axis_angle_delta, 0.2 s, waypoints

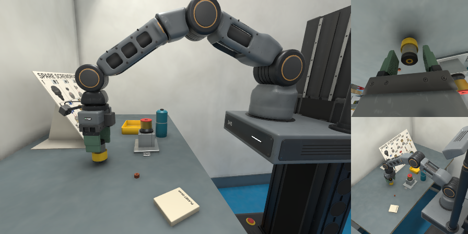R 636 54 65, -1 0 -100, -9 -100 0, 58. Base. Camera 469 523 259, -12 -97 -23, -99 12 4

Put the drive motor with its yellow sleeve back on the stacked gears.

position: 0.0 0.0 -0.9; rotation: -0.37 -0.86 -0.34 0.1
base: 0.0 0.0 0.0
